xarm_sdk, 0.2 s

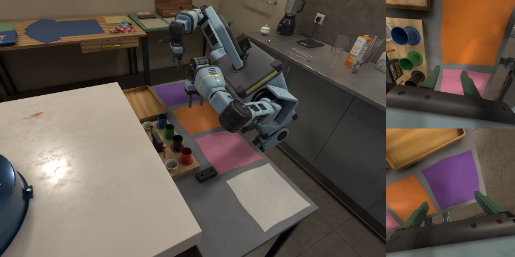R 419 -270 1007, 0 0 -100, 0 -100 0, 110. L 418 95 966, 0 1 -100, -100 0 0, 50. Base. Camera 777 967 1604, -29 -71 -65, -94 32 7
right.set_servo_cartesian([418.9, -269.8, 1007.4, 179.9, 0.0, 0.0])
right.set_gripper_position(850)
left.set_servo_cartesian([418.3, 94.7, 966.2, -179.8, 0.4, -89.8])
left.set_gripper_position(384)
base.move(0.0, 0.0, 0.0)

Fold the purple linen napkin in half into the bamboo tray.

right.set_servo_cartesian([418.6, -270.7, 1007.3, 180.0, 0.0, 0.0])
left.set_servo_cartesian([418.0, 93.9, 966.4, -179.8, 0.5, -89.8])
base.move(1.8, -31.5, 1.2)
